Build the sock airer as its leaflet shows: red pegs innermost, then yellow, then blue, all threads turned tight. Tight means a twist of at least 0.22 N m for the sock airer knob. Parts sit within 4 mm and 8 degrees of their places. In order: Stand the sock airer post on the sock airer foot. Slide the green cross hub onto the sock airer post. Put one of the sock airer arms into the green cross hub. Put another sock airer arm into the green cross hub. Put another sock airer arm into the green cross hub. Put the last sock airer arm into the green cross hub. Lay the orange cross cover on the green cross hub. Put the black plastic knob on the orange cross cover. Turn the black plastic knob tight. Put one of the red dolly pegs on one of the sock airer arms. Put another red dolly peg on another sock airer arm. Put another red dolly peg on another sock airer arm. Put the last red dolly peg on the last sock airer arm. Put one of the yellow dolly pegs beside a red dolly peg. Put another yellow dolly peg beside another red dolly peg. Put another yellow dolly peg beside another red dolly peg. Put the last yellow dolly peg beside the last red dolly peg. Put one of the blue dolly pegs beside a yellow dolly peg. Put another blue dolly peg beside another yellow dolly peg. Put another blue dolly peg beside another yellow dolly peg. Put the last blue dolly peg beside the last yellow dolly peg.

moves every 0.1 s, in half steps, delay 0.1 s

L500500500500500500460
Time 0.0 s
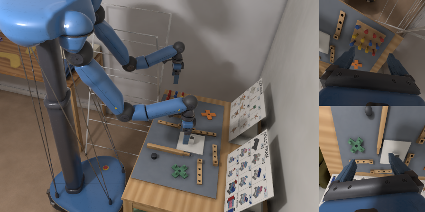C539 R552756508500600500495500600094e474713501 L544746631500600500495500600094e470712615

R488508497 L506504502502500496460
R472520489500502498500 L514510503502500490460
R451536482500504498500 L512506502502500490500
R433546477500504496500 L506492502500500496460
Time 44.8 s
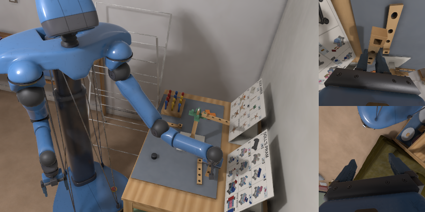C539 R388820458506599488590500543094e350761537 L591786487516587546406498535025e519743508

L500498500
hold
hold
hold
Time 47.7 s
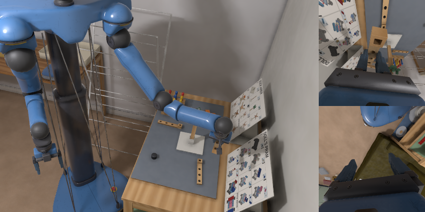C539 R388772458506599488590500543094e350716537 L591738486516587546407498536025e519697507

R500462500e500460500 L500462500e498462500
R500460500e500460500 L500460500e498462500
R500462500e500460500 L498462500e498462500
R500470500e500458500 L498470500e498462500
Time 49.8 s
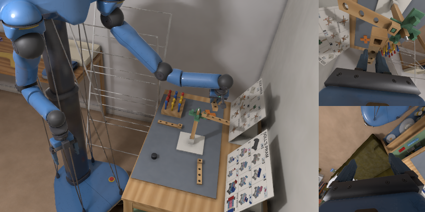C539 R410760466509599490572500569094e348701529 L593726558500588548400497504025e518682555

B488503552
B491502541
B494502528
B498501513
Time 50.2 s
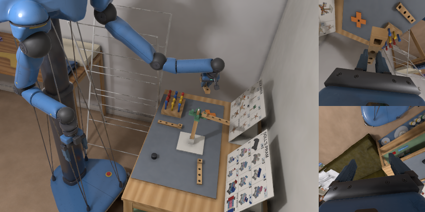C539 R419760473511599491560500580094e348701525 L585726593492588548401498488025e511682578

hold
hold
hold
hold
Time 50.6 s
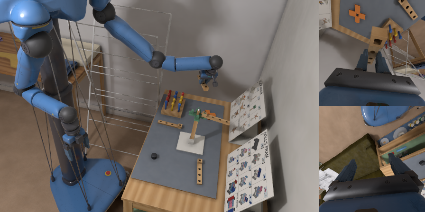C539 R421760474511599492558500581094e349701524 L584726597491587548401497486025e510682581

hold
L497496480500508500500
L498494454502516502500
L497492426502524504500
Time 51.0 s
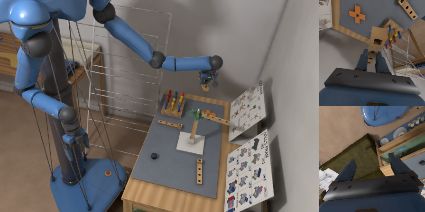C539 R421760474511599492558500582094e349701524 L584726596492588548401497488025e510683580

L494492410502530504500
L488496404502532506500
L482504409502528508500
L481516431500522508500
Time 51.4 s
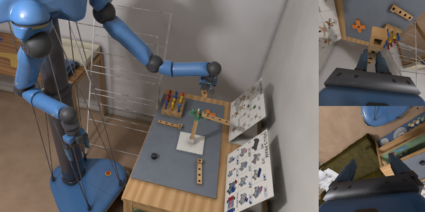C539 R421760473511599492558500581094e349701524 L582725578500586550401494509025e507684571

L484530455498514506500
L489534476498506504500
L496532492500502502500
L500524498
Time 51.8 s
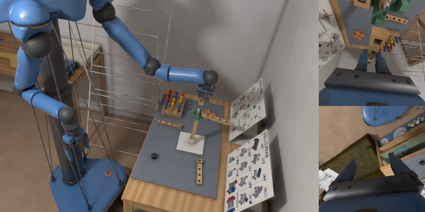C539 R420760474511599492558500581094e349701524 L579730566501586551403490521025e504685566

L500516498
L500508500
L498504500
hold
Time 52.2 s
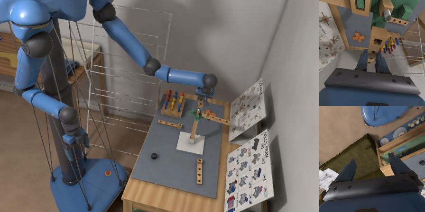C539 R421760474511599492558500581094e349701524 L579734566501586551403489521025e504685566

hold
hold
L502484500
L502474500498500502500
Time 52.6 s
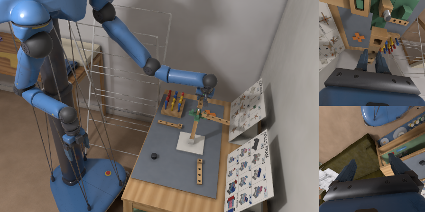C539 R421760474511599492558500581094e349701524 L579734566501586551403489521025e504685566

L500488500
L498510500
L500518500
L500516500
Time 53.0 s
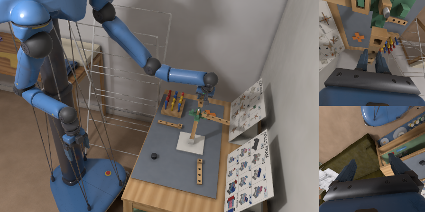C539 R421760474511599492558500581094e349701524 L579733566501587550403489521025e504685566

hold
hold
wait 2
L500500500
L500504498500502500500
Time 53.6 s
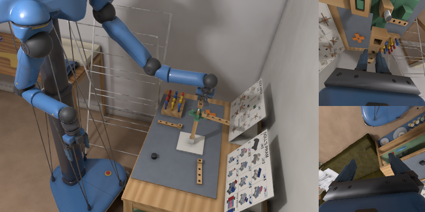C539 R421760474511599492558500581094e349701524 L579734566501587550403489521025e504685566

L498508498
L498510500
L498510500
L498510500
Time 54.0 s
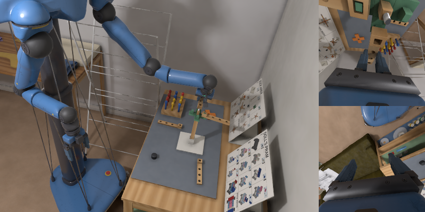C539 R421760474511599492558500581094e349701524 L579736566501587550403489522025e504685566

L498510500
L498510500
L498510500
L500510500
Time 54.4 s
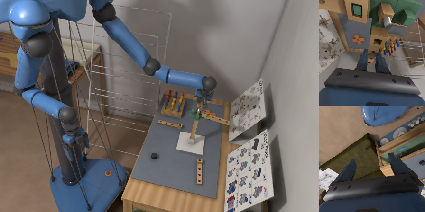C539 R421760474511599492558500581094e349701524 L579738566501587550403489522025e504686566

L500508500
L498508500
L498508500
hold
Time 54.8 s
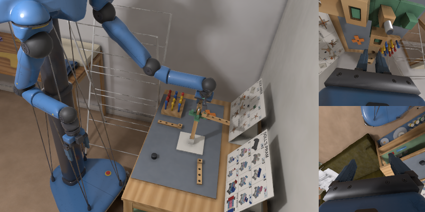C539 R421760474511599492558500581094e349701524 L578741566501587550403489522025e503686566

L500500500
hold
hold
L500500500500500500511
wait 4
